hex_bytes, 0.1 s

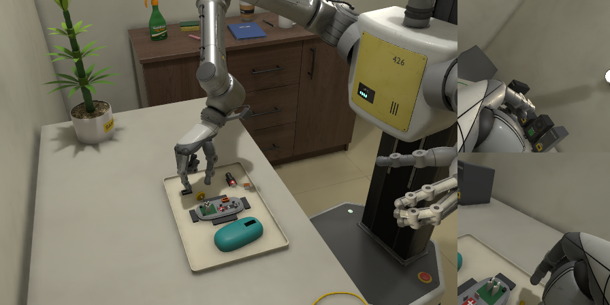R -88 628 755, 3 94 -35, -82 -17 -54, 22, tips 14 24 134, 17 78 135, 7 47 81, -11 43 71. L 250 411 491, -98 20 7, 7 0 100, 104, tips 9 10 133, 25 -112 135, 6 -113 135, -11 -113 131. Camera 683, -1 58 81, 100 2 0

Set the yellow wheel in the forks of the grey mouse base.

7F57EC867800800800C82800800800800800800800800800800800800800800800800800800000800800800800800800800800800800800800
